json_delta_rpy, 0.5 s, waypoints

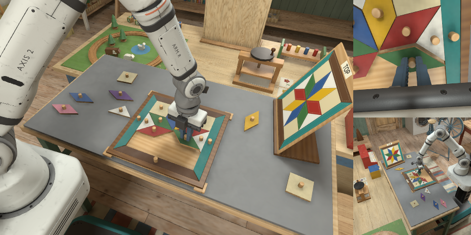R 402 -315 56, 0 0 -100, -22 -97 0, 12. Camera -98 -437 680, 66 21 -72, 30 -95 1

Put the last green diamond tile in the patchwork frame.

{"arm": {"position": {"x": -1.9, "y": -0.6, "z": -8.0}, "rotation": {"roll": 0.0, "pitch": -0.1, "yaw": 0.1}, "grip": 0.06}}
